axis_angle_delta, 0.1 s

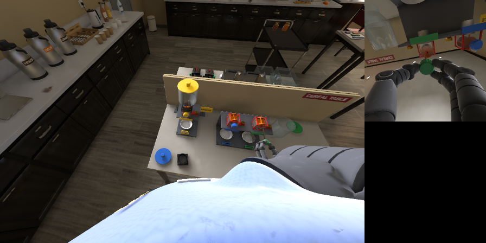R 277 -606 225, 90 -43 9, 40 88 26, 24, tips 0 -23 176, 15 24 178, -15 23 177. Base. Head -15 56. Camera 117 -27 930, 54 -14 -83, -26 -97 -1

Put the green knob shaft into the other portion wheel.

position: 0.5 -0.1 0.0; rotation: 0.10 -0.13 0.99 0.5; gripper: 0.9; thumb: 0.0 1.9 -0.7; index: 0.0 -1.8 -0.6; middle: 0.0 -1.4 -0.5
